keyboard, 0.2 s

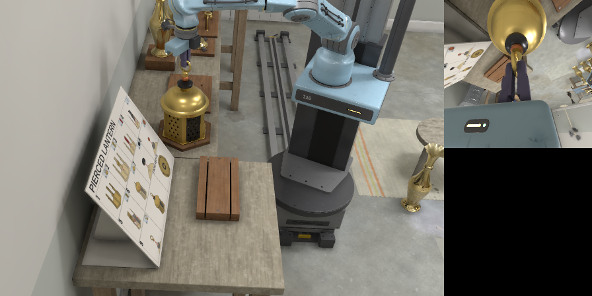R -68 712 1275, 0 100 0, 53 0 85, 5. Base. Camera 986, 4 63 77, 100 -6 0

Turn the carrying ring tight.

> e4 x5
